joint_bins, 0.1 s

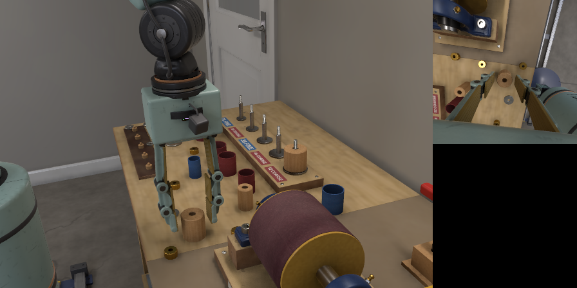R joints 121 25 134 -1 21 -121, -245 -448 853, 0 0 -100, 0 100 0, 62. Torso joints 20. Base. Camera -930 -314 1300, 88 -24 -41, -29 -95 -6

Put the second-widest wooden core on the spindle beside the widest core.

128 128 128 128 128 128 58 128 128 128 128
